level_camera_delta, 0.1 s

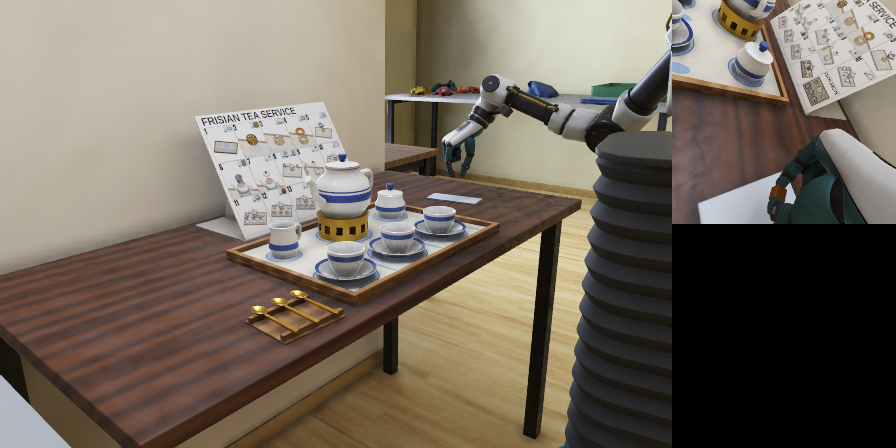R 321 317 1473, 0 100 0, -99 0 -16, 3, tips 15 35 124, 16 62 126, 7 45 64, -10 41 57, -22 41 52. Base. Camera 396, -1 30 96, 100 2 0

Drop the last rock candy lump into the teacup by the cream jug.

R500448499500491500497t501509497i502491497m500501499r500500500l500500500 B500500500
